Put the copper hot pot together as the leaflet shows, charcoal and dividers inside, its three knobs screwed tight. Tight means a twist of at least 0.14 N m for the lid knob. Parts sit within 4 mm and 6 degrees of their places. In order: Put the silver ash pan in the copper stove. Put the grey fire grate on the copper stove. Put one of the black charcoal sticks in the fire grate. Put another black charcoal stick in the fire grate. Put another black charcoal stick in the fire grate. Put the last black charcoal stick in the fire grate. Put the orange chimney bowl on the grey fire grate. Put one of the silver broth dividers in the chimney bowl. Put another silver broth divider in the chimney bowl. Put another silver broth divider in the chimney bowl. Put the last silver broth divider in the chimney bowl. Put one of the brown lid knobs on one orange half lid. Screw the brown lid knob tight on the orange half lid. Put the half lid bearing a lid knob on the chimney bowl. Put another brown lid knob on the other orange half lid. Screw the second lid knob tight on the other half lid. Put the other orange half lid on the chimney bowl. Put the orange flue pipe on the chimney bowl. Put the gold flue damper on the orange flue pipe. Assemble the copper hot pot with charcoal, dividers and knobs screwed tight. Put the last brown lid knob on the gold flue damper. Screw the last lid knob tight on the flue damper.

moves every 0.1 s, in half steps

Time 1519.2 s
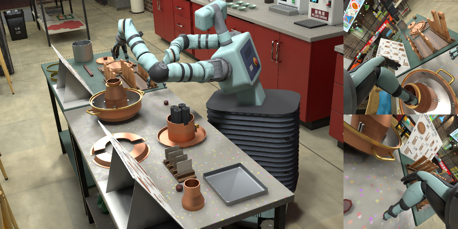C526 R464714782500600500405500532081t513489603i518589604m504590605e506672847 L425660747501600500565500424081t513511603i518411604m503410606e475656679

hold
hold
hold
hold
hold
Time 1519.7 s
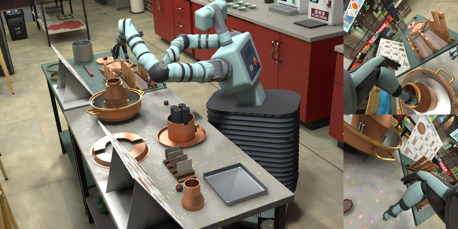C526 R464714782500600500405500532081t513489603i518589604m504590605e506672847 L425660747501600500565500424081t513511603i518411604m503410606e475656679

hold
hold
hold
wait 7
B498502500
B491510499
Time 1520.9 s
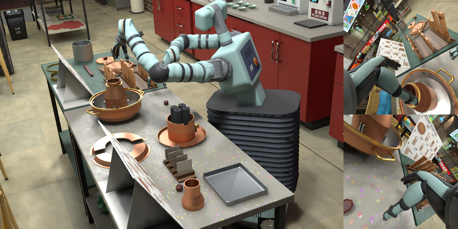C526 R464714782500600500405500532081t513489603i518589604m504590605e507672847 L425660747501600500565500424081t513511603i518411604m503410606e476656678

B482520497
B477526496
B479523497
B488513498
hold
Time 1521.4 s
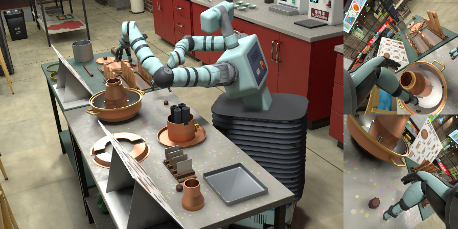C526 R470713768500600501405499532081t513489603i518589604m504590605e512672834 L431659732500600502564501423081t513511603i518411604m503410606e479656666

hold
hold
hold
hold
hold
